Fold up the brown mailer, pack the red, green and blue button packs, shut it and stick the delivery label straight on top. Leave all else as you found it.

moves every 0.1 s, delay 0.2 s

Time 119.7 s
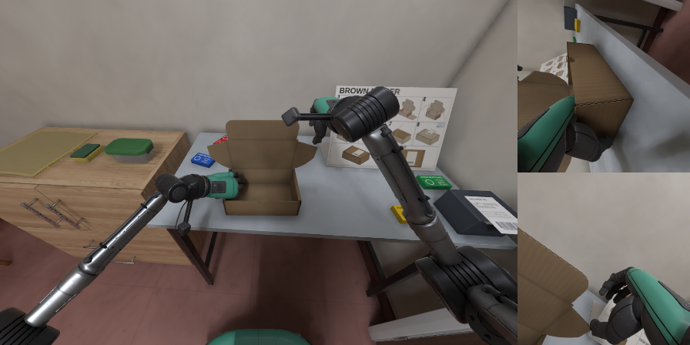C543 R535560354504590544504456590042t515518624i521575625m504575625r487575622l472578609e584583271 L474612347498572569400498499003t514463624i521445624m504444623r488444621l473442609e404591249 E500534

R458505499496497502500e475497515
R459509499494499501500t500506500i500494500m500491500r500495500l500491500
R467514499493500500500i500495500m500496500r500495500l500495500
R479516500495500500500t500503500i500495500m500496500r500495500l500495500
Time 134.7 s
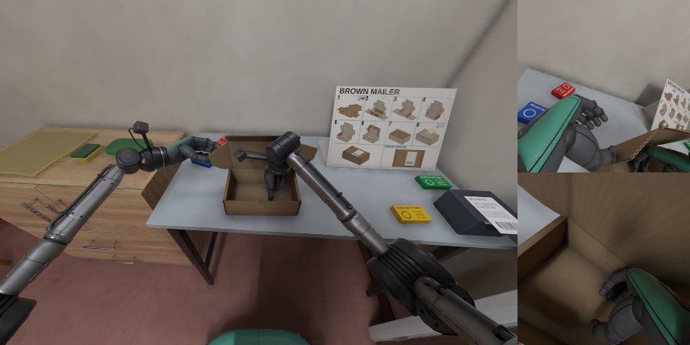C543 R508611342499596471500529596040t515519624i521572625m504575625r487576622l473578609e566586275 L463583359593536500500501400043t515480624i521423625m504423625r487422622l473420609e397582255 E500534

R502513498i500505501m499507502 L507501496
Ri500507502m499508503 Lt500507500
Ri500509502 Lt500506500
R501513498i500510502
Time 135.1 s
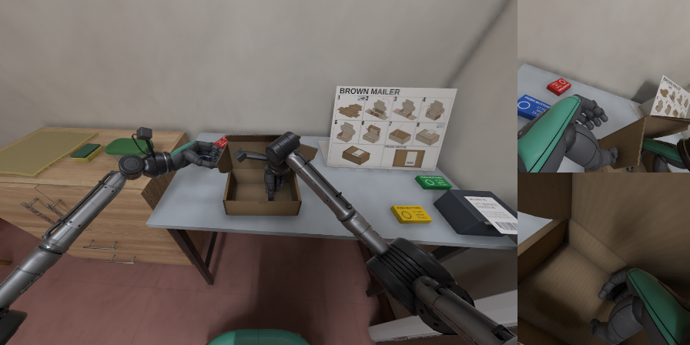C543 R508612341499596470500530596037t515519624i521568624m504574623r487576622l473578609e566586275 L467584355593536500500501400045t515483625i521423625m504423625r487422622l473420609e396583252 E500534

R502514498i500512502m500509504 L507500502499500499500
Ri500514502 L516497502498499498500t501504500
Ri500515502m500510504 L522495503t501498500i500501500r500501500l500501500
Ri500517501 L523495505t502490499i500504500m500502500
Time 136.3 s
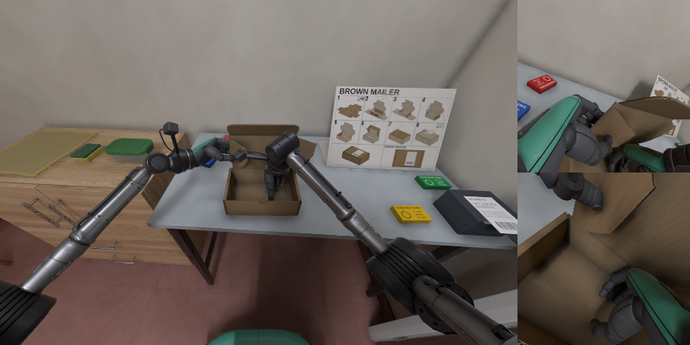C543 R508611342499595470499530595039t515519624i520571624m504574624r487576622l473578609e566586276 L482582357594534501501500400014t515462620i521435623m504432624r487430622l473428609e402584258 E500534

Ri501521500 L505502506t501492498i499506499m500504500r500504500l500504500
R501515499i501520500 L505502506t502490497i499507498m500504500r500503500l500503500
R501514499 L506502505t502488496i499510497m500504499r500503500l500503500
L506503505i500511497m500505499r500503500l500503500
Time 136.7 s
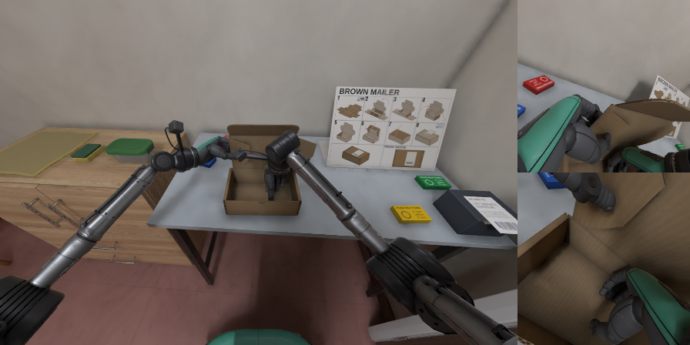C543 R508611342499595470500530595041t515519624i521575625m504575626r487576622l473578609e566586276 L485581359594534501501500400004t515459620i521441623m504438623r487437622l472435609e403584260 E500534

L505503503t503487496r501505498
Ri501512501 L504503501t503486495i500511497m500505499r501506498
R501515497i501510501m499509501 L504503499t503485494i500511496m500506498l500503499
R501514498i501508501 Lt503484494i499512496r500505498
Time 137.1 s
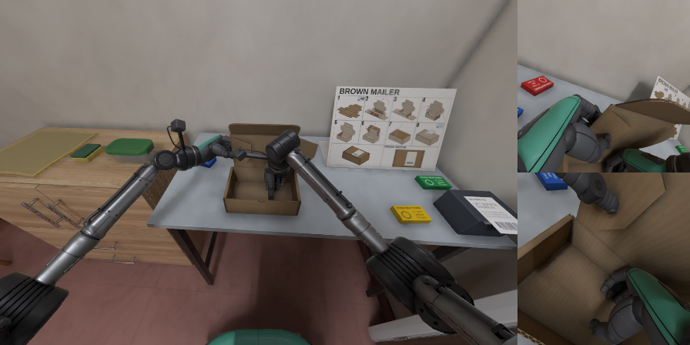C543 R508610342499596471500529596046t515519624i521582625m504577627r487576622l473578609e566586276 L485581360594534501501500400003t515459621i521442624m504440624r487438622l472437610e404584261 E500534

Ri501507501m500506501
Ri501506501m500504501 Li499511496
Ri501506501m500503501
R501514497i501506500m500503500 L502503501
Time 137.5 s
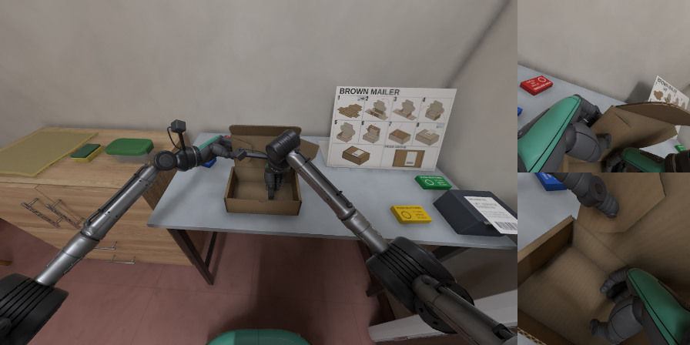C543 R508610342499596471500529596047t515519624i521581626m503580627r487576622l473578609e566586276 L486581359594534501501500400003t515459621i520443624m504440624r487439622l472437609e404585261 E500534

Rm500502501 L501503501t502491497i500506498m500503499r500502499l500501500
Ri501508500m500502501 L500503502t500500499i499500500m500501500r500500501l500499500
L498503501t500501500i500499500m500499500r500499500
Ri501508500m500502500 L495503499t500501500i500498500m500498500r500498500l500498500
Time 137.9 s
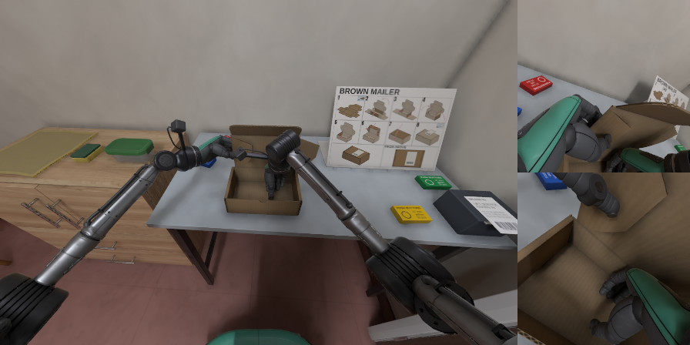C543 R508611342499596471500529596044t515519624i521576626m504578626r487576622l473578609e566586276 L486581359594534501501500400003t515460622i520443624m504440624r487439622l472437609e404585260 E500534

R501514497i501507500m500501500 L488503497t500499500i501500500m500499500r500499499l500499500
L481502496t500499500i500499500m500499500r500499500l500499500
Rm500500501 L472501497t500505500i500495500m500495500r500494499l500496500
L463501500t500515501i500486501m500488500r501490499l500489500
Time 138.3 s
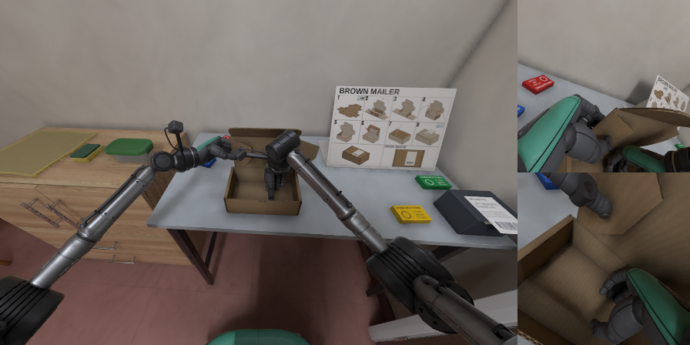C543 R508611342499596470500530596043t515519624i521576625m504577625r487576622l473578609e565586276 L483582358594534501501500400008t514463622i520441624m504438625r487436622l472435609e402584259 E500534

L456500504t500510501i500493501m500493500r501496499l500494500
R500514496m500500501 L454498506t500511501i500491500m500492500r500494500l500493500
Ri500507501 L462496504500500504500i500497500m500498500r500499500l500498500e486488496
L478496500500499511500t501509501i501491500m500493500r500493500l500492500e482482498
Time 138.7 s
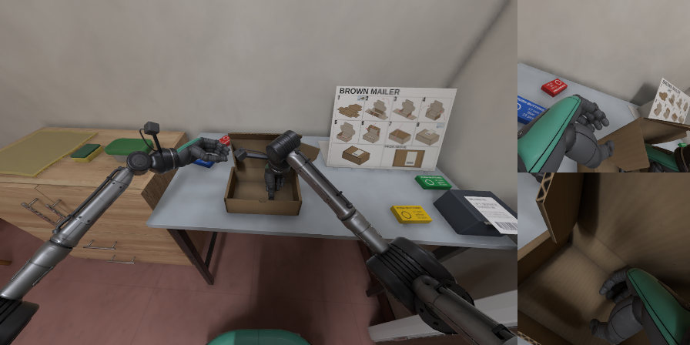C543 R508611342499596471500529596043t515519624i521576625m504576625r487576622l473578609e566586276 L469581357594535501501500400029t514474623i520431625m504429625r488428621l473427609e397583254 E500534

L492496496501499516500t501509501i501492501m500493501r500493500l500492500e482479499
L497496495501499518500
L497497495501499518500t500504500i500497500
Ri501507502 L496497495501499518500t500502500
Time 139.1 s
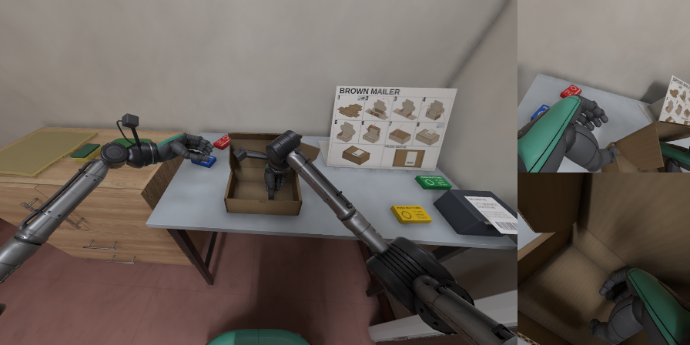C543 R508611342499596471500529596042t515519624i521575625m504575625r487576622l473578609e566586276 L458580357588547502502501400044t515482624i521423625m504422625r488422621l473420610e390576253 E500534

L496496495501498518500
L496496495501498518500
L497497496501499518500
R500515496 L497497496501499517500
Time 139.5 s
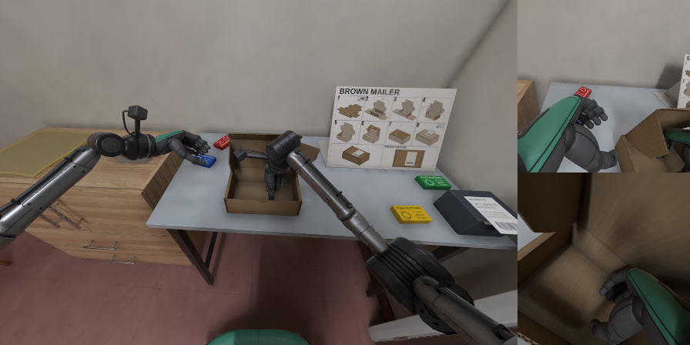C543 R508611342499596471500529596042t515519624i521575625m504575626r487576622l473578609e565586276 L456579354573568505504503400051t515486624i521420625m504420626r488420621l473417610e386569254 E500534

Ri500507501 L497497495501499518500
Rm500501500 L496497495501499518500
L497498497501499514500
hold
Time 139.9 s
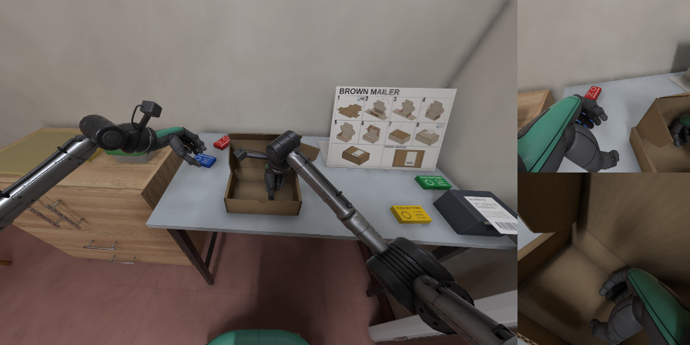C543 R508611342499596471500529596041t515519624i521575626m504575626r487576622l473578609e565586276 L453578352553584508505506400052t515487624i521420625m504420626r488420621l473417610e384564256 E500534

L500501501500500502500
Ri501508501
hold
R503508494499501498500
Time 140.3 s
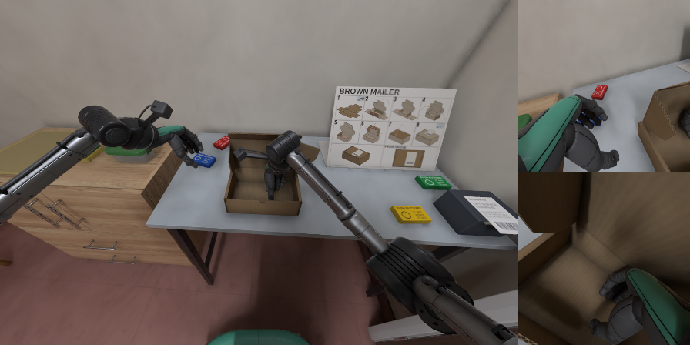C543 R508611342499596471500529596041t515519624i521575625m504575626r487576622l473578609e565586276 L452578351542590509505508400052t515487624i521420625m504420626r488420621l473417610e384563257 E500534

R505497491505503497500
R506487490512504497500
R504481490516502498500i500501500m500499499
R501476488516500499500i499495499
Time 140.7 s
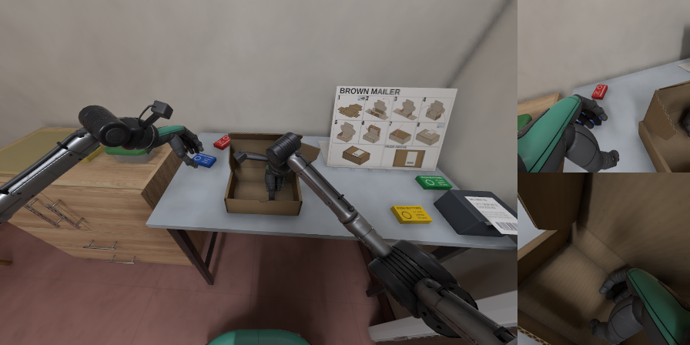C543 R509610340500597475502525597044t515519624i522580626m504576626r487576622l473578609e567587273 L452578351542590509505508400052t515487624i521420625m504420626r488420621l473417610e385563257 E500534

R499471486514500499500i499493499
R499467483511500499500
R498467478508500499500
R506472477505500500500t500497501i500502500m500503501r500503500l500503500 L505503490500500502500t500495500i500505500m500505500r500505500l500504500
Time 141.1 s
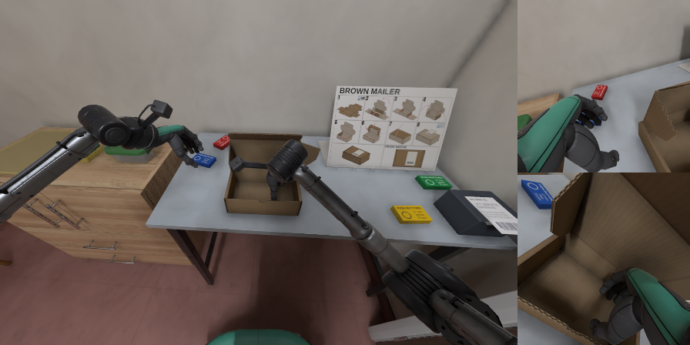C543 R510601336501600498504502600043t515519624i521578626m504575625r487576622l473578609e572589270 L452577351542590509505508400052t515487624i521420625m504420626r488420621l473417610e384563257 E500534

R519482482502500500500 L513506472500501506500t500492499i500504500m500503499l500505500
R530489487t500498500e526498489 L519509459501501509500t500498500i500502500m500502500r500502500l500501500
R534492489500500502500m500501500e529498485 L521510455501501510500t500496500i500503500m500502500r500501500l500502500
R535492491499499507500 L524510458500502510500t501488498i500507499m500505499
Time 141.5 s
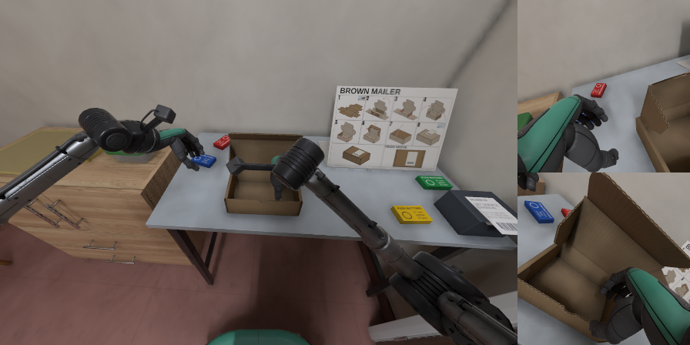C543 R513589328501600507505493600046t515517625i521577625m504577626r487578622l473580609e576589268 L454579345538592509504508400045t515483624i521423625m504423625r488423621l473420610e384562255 E500534

R536494495499499513500 L526510463500502510500t500498500i500502500m500501500
R537495500499499516500 L533509473500502510500t500503500i500499500m501500500
R537496504499499518500 L541507485500501510500
R537496508499499518500 L546506497500501510500
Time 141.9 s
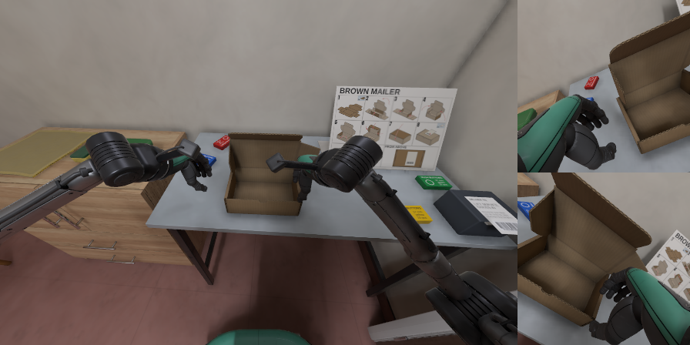C543 R527586325491599506504494600047t515516624i521578625m504578626r487578622l473580609e589589259 L464583328525596510501510400032t516474623i521428625m504426625r488424621l473422609e383564253 E500534

R537497511500499518500 L548508505500502510500e548515544
R535497513500499518500 L547510512501502510500m499500500e550508540
R531498516500500519500 L545510518501501510500e550503535
R524498521500500519500 L534516523499501508500e540501524
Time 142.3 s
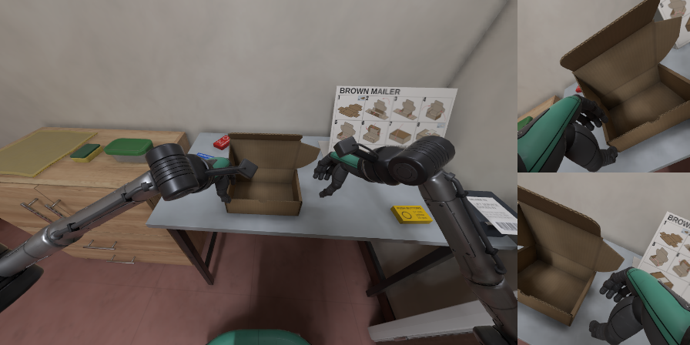C543 R541584327465594505504496600047t515516624i521578625m504578626r487578622l473580609e597590244 L481587325511599510498510400041t515481624i521425625m505425625r488424621l473422609e400572269 E500534

R516499527500499518500 L517525527496501504500e522502511
R510498533499499518500 L504533526493500501500
R506498535499500518500 L499535520490500499500
R505499535500500518500 L499532515487500499500
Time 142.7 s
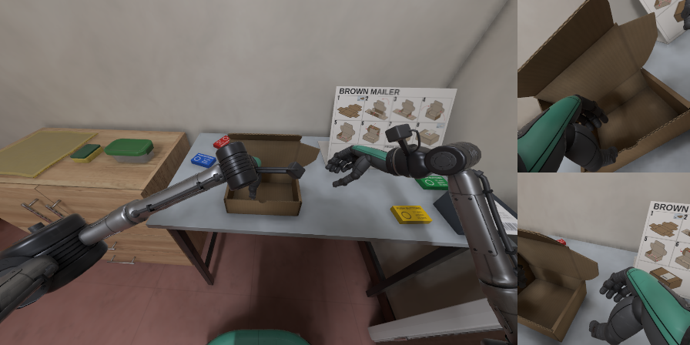C543 R551583336441581504503498600047t515516624i521578625m504578626r487579622l473580609e595592242 L495594335499600507496507400041t515481624i521425625m504425625r488424621l473422609e416573280 E500534

R505499535500500518500 L500525512484500500500
R502500535500499519500 L500516510484500501500
R498501534500499519500 L500508507487500501500
R491502531500500517500 L500504505489500500500
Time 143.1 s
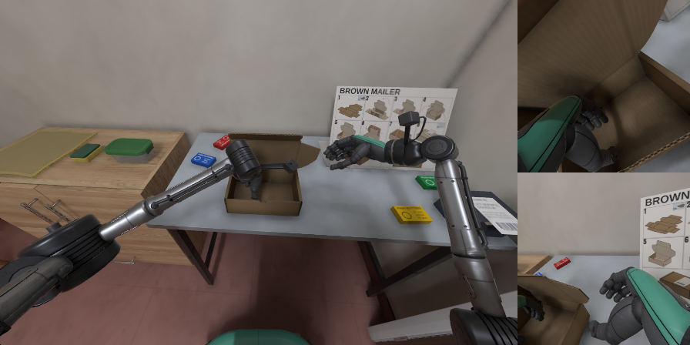C543 R553581351422562502502500600047t515516624i521578625m504578626r487579622l473580609e590592251 L495607341499599488496488401041t515481624i521425625m504425625r488424621l473422609e421575281 E500534

R485502527499500516500 L500503504490500500500
R479502521500500512500 L500502503492500500500
R473501516
R476500510500501501500
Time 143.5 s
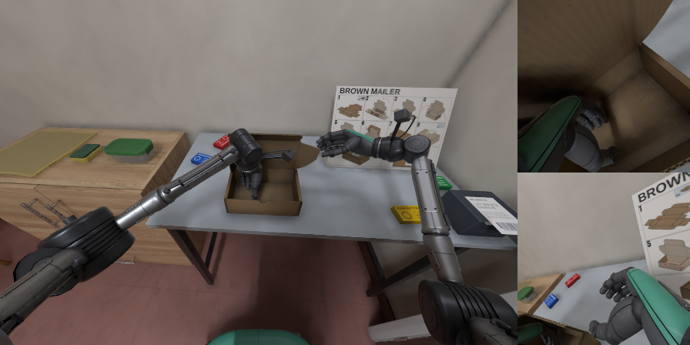C543 R549581364408540500500501600047t515516624i521578625m504578626r487579622l473580609e582591261 L495610343499596471496471405041t515481624i521425625m504425625r488424621l473422609e427573284 E500534

R487500504
hold
L500500499
hold
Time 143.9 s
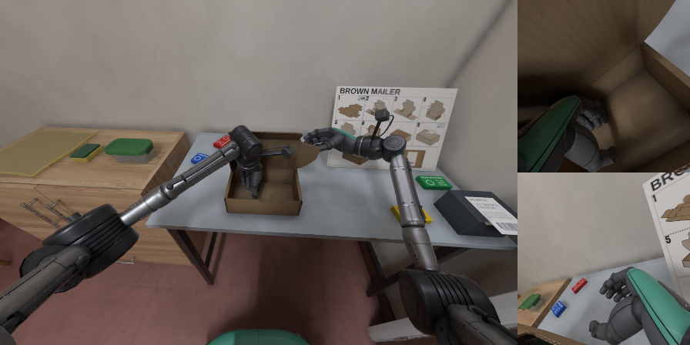C543 R540581369406535500501501600047t515516624i521578625m504578626r487579622l473580609e577591265 L495610343499595467496467406041t515481624i521425625m504425625r488424621l473422609e428573285 E500534

hold
R500499499
R500498498
R501498498
hold
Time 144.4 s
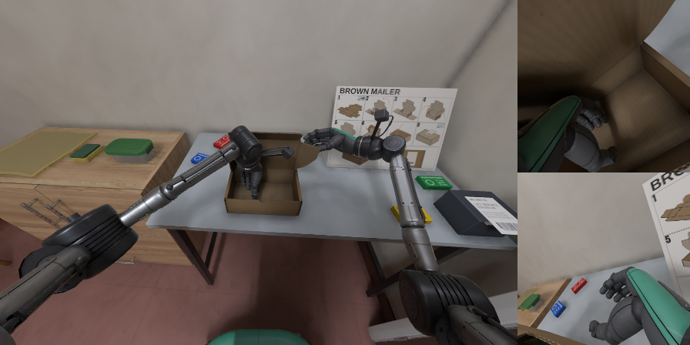C543 R540581369406535500501501600047t515516624i521578625m504578626r487579622l473580609e577591265 L495610343499595468496468406041t515481624i521425625m504425625r488424621l473422609e428573285 E500534

R500500499
hold
hold
L500501500
L500504500
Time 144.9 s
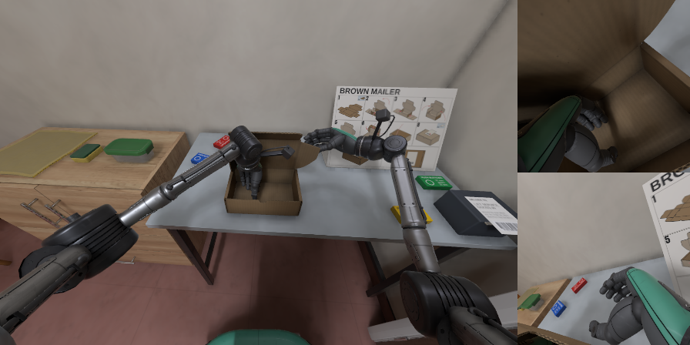C543 R540581368406535500501501600047t515516624i521578625m504578626r487579622l473580609e577591264 L495610343499595468496468406041t515481624i521425625m504425625r488424621l473422609e428573285 E500534

L500506500
L500507500
L500509499
L500510498i500496501
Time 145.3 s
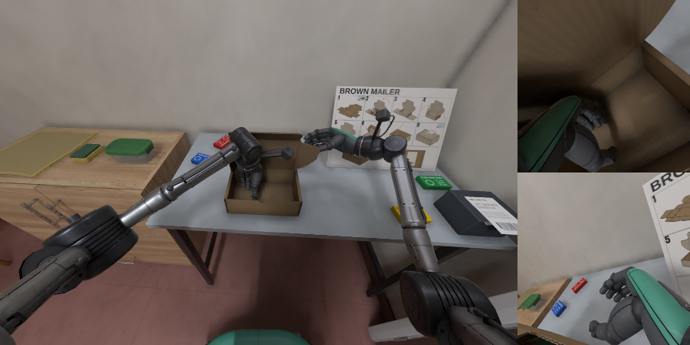C543 R540581368406535500501501600047t515516624i521578625m504578626r487579622l473580609e577591264 L495611343499595468496468405040t515481624i521427625m504426625r488424621l473422609e428573284 E500534

L499510498m501497501
L499510498498500501500i500494501
Li500493502m501496502
Li500492502m501495501
Li500491502m500494502
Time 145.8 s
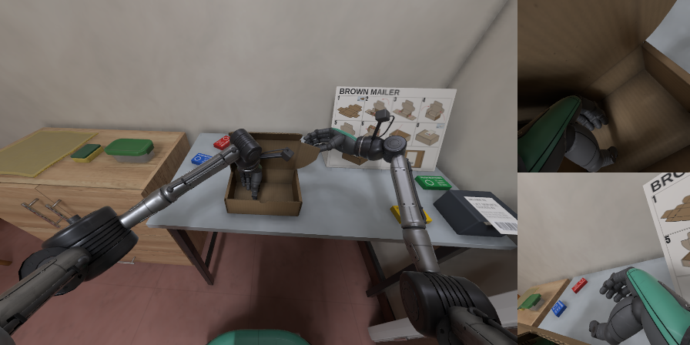C543 R540581369406535500501501600047t515516624i521578625m504578626r487579622l473580609e577591265 L495611344499595470496470405038t515481624i521429624m504428624r488424621l473422609e428574285 E500534

R501501496500501500500 L500511497i500490502
R503504485501503501500 L500512497i501489502m500493502
R504506479501503501500 L499513497i501488502
R501506479 Li501487502m500492502
R497505482500500500500 Li501486502m500492502
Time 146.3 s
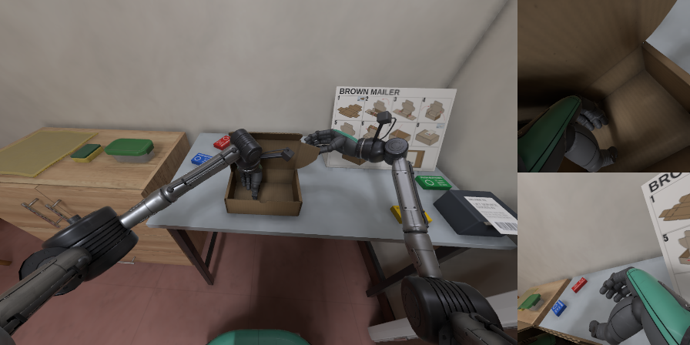C543 R541581366406535502503501600047t515516624i521578625m504578626r487579622l473580609e578594261 L495611344500595470496470405038t515482624i521429624m504428625r488424621l473422609e428574284 E500534

R493506483 Li501486502m500491502
R489505485t499496501 Li501485502
R486503488t498495501 Li501484502
R483501494t498493501 Li501483502m500491502
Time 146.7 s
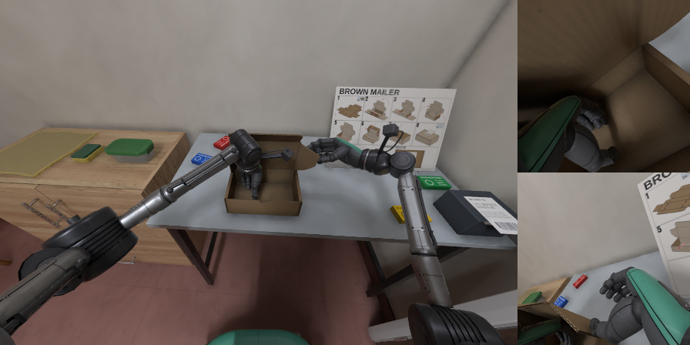C543 R540583357406535504505500600043t516520624i521578625m504578626r487579622l473580609e578598252 L495611344500595470496470405038t515482624i521429625m504427625r488424621l473422609e428574285 E500534

R480498499 Lm500491502
R479496504i500499500m500499500r500499500l500499500 Li501482501m500490502
R478495507
R479496508t503501500r500496500l500496500 Li502481501m499491502
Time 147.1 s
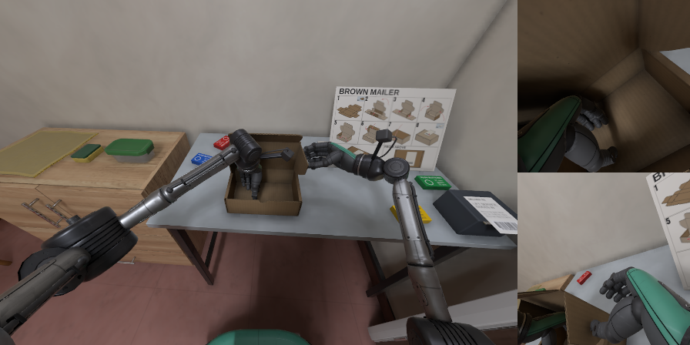C543 R534583353406535504504500600046t513517625i521578625m504578626r487579622l473580609e576600249 L495611344500596470496470405039t515482624i521428625m504426625r488424621l473422609e427574285 E500534

R481499507t503510499i500496500m500498500e488502505 Li502481501m499491502
R484500506t504518497i500493499m500496499r500495500l500495500 Li502480501
R486501506t504519497i500491499m500495499
R490502507t502507499i500497499m500498499 Li502479501
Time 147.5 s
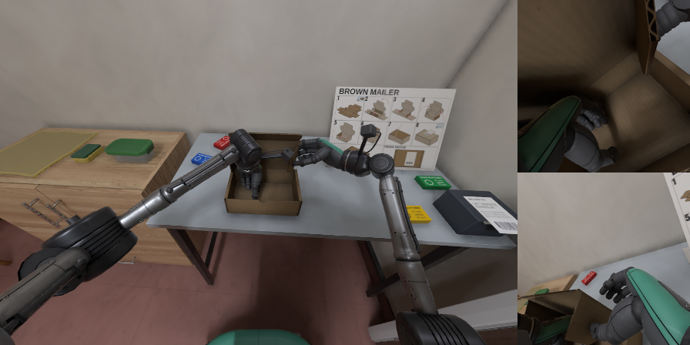C543 R525581355406535504504500600045t513516624i521576625m504577626r487575622l473577609e572600252 L495611344500596470496470405040t515482624i521428625m504425625r488424621l473422609e427574285 E500534

R492502507t501500501i500499500m500497500r500495500l500495500 Lm499491502
R493501507t500498501i500499500m500497500r500494500l500494500 Li502478500
R494501507e502498503
R496502507t501502500i500498500m500498500r500497500e505498502 L499514500
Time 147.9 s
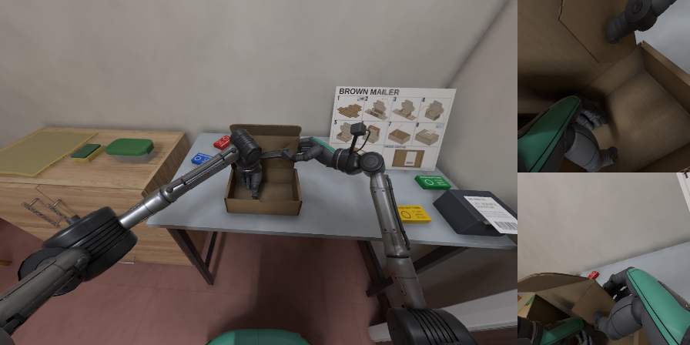C543 R521581357406534504504500600027t515529623i521570624m504573625r487572622l473573609e570600254 L495611344500596470496470405040t515482624i521427625m504425625r488424621l473422609e427574285 E500534

R498502506t501504499i500498500m500498500r500498500l500498500 Li503478500
R497502505t501506499i500497500m500498500 Li503477500m499492503
R497502505t501507499i500497500m500498500r500498500l500498500
Rt501507499i500496500m500497500
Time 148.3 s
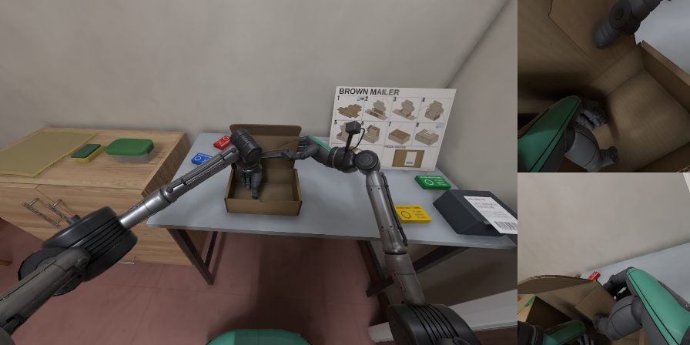C543 R519581358406534504504500600025t515528623i521568625m504569625r487566622l473568609e571599255 L495611344499595470496470405041t515481624i521427625m504424625r488424621l473422609e427574285 E500534

R499502503t501508498i500496499r500498500l500498500 Li502479500
R500501502t501508498i500495499m500496499r500497500l500497500 L499514499m500492502
Rt501508498i500496499m500496499 Li501482501
R500502502t501508498i500496499r500498500l500498500 Li501484500
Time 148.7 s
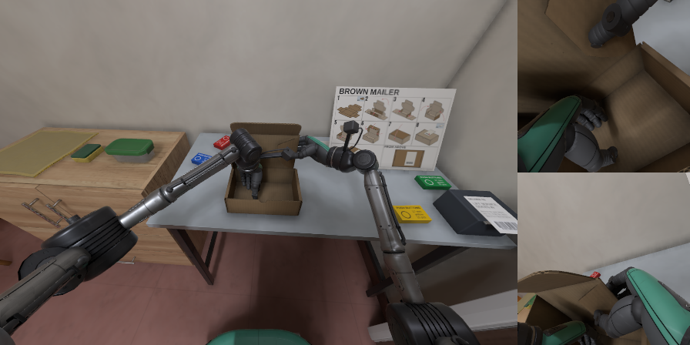C543 R518581359406535504504500600015t515534622i521563624m504566625r487564622l472566609e570599255 L495611344500596471496471404043t515481624i522422625m503424626r488424621l473422609e428574285 E500534

R500502502t501508498i500496499m500497500r500498500l500498500 Li501486500m500495501
Rt501508497i500495499m500497500r500498500 L498515499i500487500
Rt501509497i500494499m500497500r500498500l500498500 Li500488500m500497500
R501501503t501511496i499492498m500497499r500497500l500498500 Li500489500
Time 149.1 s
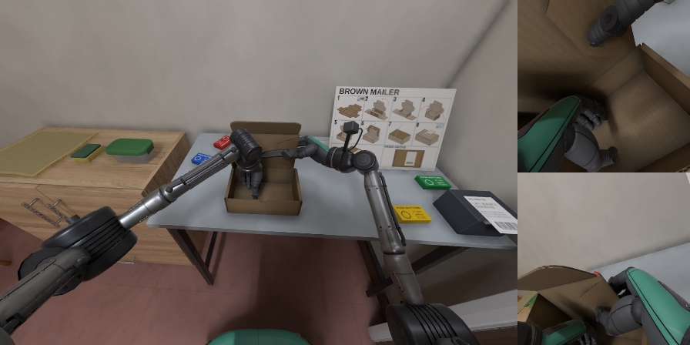C543 R518581358406535504504500600007t516539621i521560624m504562624r487561622l472563609e570599255 L496610344500596471495471404046t515482624i522419626m504422627r488424621l473422609e427574285 E500534

R502501504t501510497i499493498r501496499l500498500 Li500490500m501498500
R504502503t500505499i500497499m500499500r500498499l500499500 Li500491500
R507502500t500500499i501501500m500501500r500501500l500501500 Li499492501m501499500
R513501497t500500499l500502500 Li499493501m501500500
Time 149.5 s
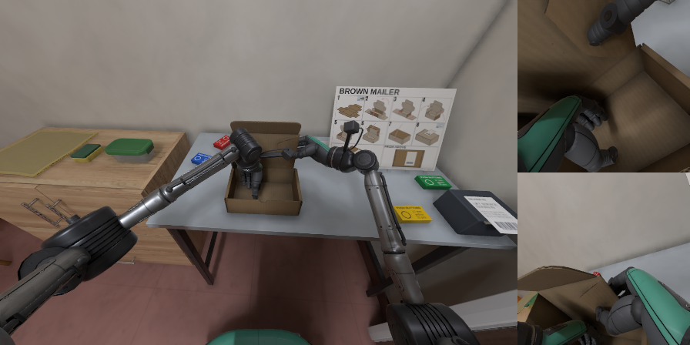C543 R518581358406534504504500600005t516539622i520559624m504560624r487559622l472561609e570599255 L496610344500596471495471404045t515482624i522420626m504422626r488424621l473422609e427574285 E500534

R520501495t500500499i500502500m500502500r500502500l500503500 Lm500501500
R527501496t500502500i499500500m500500501r500500499l500501500 Li499494501
R535501499t500502500i500501500m500501500r500500499l500501500
R543500502t500496500i500505500m500505500r500505499l500506500 Li499495500m500500499
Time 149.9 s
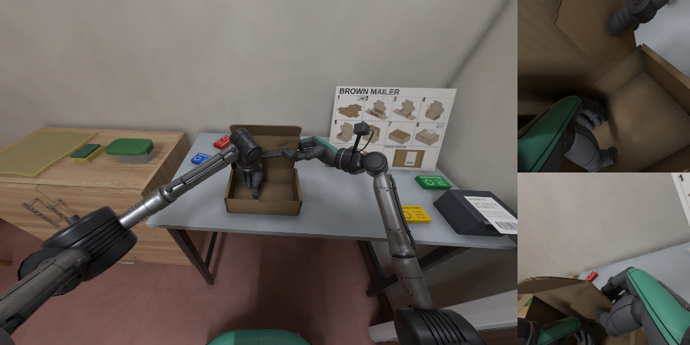C543 R524581356406535504504500600010t515537622i521561624m504562624r487563623l472563609e573600253 L496610344500596471495471404044t515482624i521421626m504423626r488424621l473422609e427574285 E500534

R547498504t500485501i500513501m500512500r501510500l499514500 Li499496500
R537497504t500478502i500518501m500516501r501515500l500515500 Lm500500499
R518498503t500476502i500520501m500517501r500518500l500517501 Li499497501
Ri500513500m500513500r500513500l502511501 Li500498501
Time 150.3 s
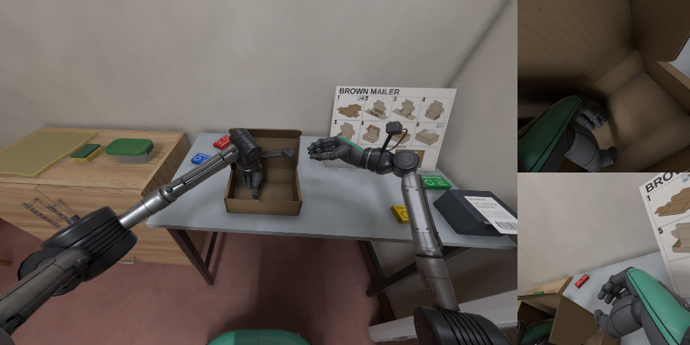C543 R542580357406534504504500600025t515530623i521569625m504570625r487569622l472572609e580597252 L496610344500596471495471404043t515482624i521421625m504425625r488424621l473422609e427574285 E500534

Rt500490500r500509500 L497514497
Rm500503500l501503499 Li500499501
hold
Li499500501m499497501
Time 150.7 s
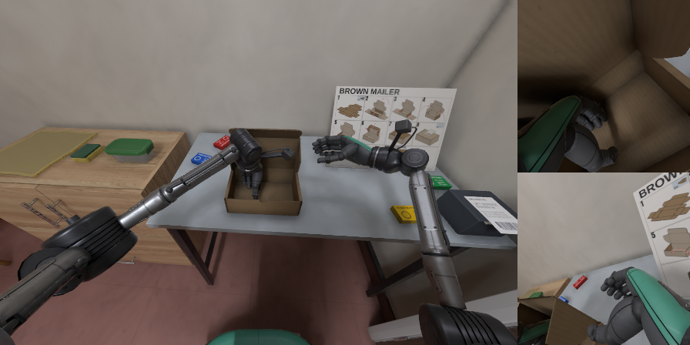C543 R545580357406534504504500600061t515510624i521585625m504585625r488585622l473586610e582596253 L496610344500596472495472404043t515482624i521422626m504426625r488424621l473422609e427574285 E500534

R499502503 Li499501501
R499503503
Li500502500
hold
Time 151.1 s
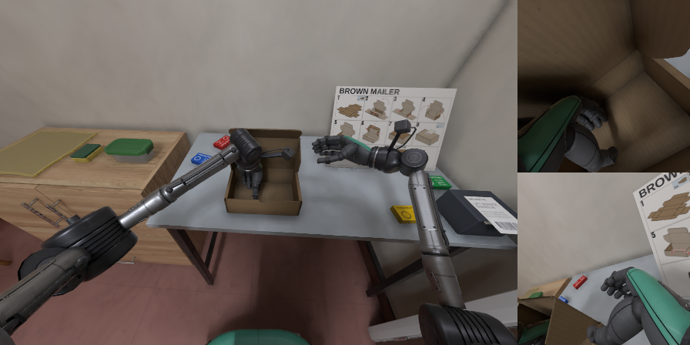C543 R544580357406534504504500600062t515509624i521585625m504585625r488586622l473588609e581596253 L496610344500596472495472404043t515482624i521422626m504425626r488424621l473422609e427574285 E500534

Li500502500
R501500501t500499500i500501500 Li500503501
R510499495500500494500t500493500i500506500m500506500r500506500l500505499 L496506493500500502500m500497500
R522496488499500487500r500507500 L495496490506500503500i500504501
R529495483499500482500i500505500l500504499 L496488487512500502500m500499499
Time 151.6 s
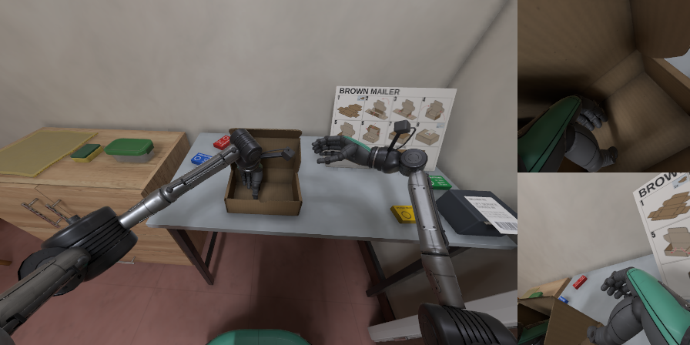C543 R545580357406535504504500600063t515508624i521586625m504586625r488586622l473588609e581596253 L496610344500596472495472404043t515482624i521422626m504425626r488424621l473422609e427574284 E500534

R531494481500500481500m500502500r500502500 L499481487516500500500i500501499m500501499
R531496481500500481500l500501500 L500475486515500500500m500502500
R531498482499499482500 L499470487513499499500t500501500i500497499m500500501r500499500l500499500
R531499483499499482500 L497470481508493498500t500507500i500492500m500494500r500493500l500494500
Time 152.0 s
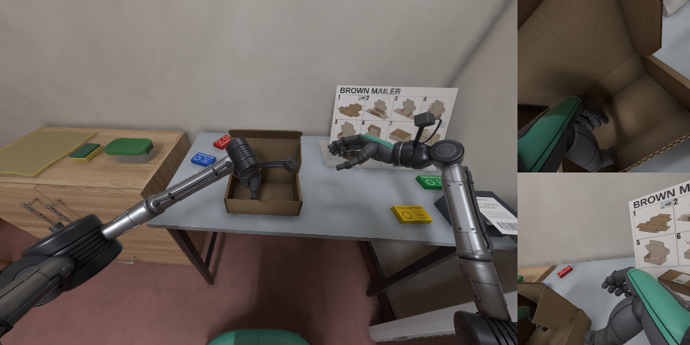C543 R558579349418558504504499600075t515502624i521591625m504591625r488592622l473593608e591593249 L494605339498600491496491400042t515482624i521426626m504423625r488424621l473422609e421575281 E500534

R530500483499499481500 L494474472503486497500t500512500i500487500m500488500r500488500l500488499e497499499
R530499483499500481500 L486479471501483496500t500516500i500485500m500486500r500485500l500488499
R530499483499500481500 L475485477501482495500m500490500r500490500
R530500483499500481500 L465491486500481495500t500506500
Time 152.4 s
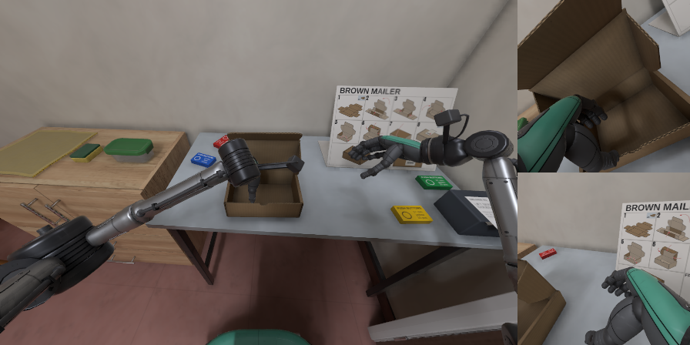C543 R571580342437577503504499600075t515502624i521592625m504591625r488592622l473592608e601587244 L493593331502600502509502400058t515490624i521416626m504416625r488415622l473413609e418575280 E500534

R530501483499499481500 L459494493500481496500l500498499
R530500483499499482500 L459496503500481496500
R530500483499500482500 L463497513501481496500
R530501483499500481500 L468498523501481496500e490496496
